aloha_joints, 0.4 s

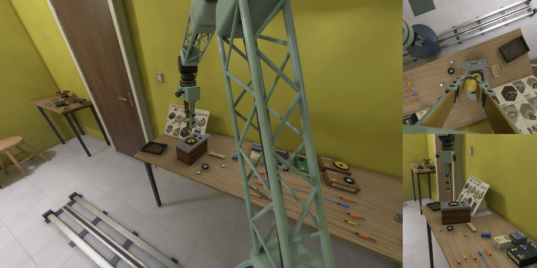R joints 5 27 93 0 59 -108, 793 -67 314, 0 0 -100, 98 22 0, 31. Torso joints 31. Base. Head -24 32. Camera 62 174 722, 77 -34 -54, -40 -92 0
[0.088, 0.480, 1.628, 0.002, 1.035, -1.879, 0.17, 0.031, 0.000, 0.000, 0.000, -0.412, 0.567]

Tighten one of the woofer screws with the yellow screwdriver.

[0.087, 0.482, 1.643, 0.000, 1.011, -1.909, 0.13, 0.031, 0.000, 0.000, 0.000, -0.412, 0.567]
